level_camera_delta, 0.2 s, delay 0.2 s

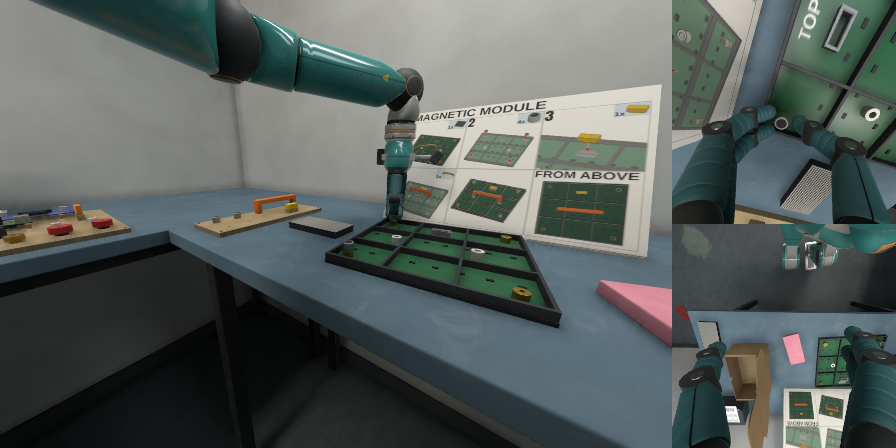R 232 -144 -9, 0 100 0, -84 0 54, 126, tips 0 -75 146, 12 74 147, -12 74 147. L 125 108 472, 0 100 1, -27 1 -96, 18, tips 0 17 145, 12 -17 147, -12 -18 146. Base. Head 33 16. Camera 941, 0 27 96, 100 0 0

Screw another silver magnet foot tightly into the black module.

R500500500 L501500501500394499502t500502500i500498500m500499500 B500500500 E499500
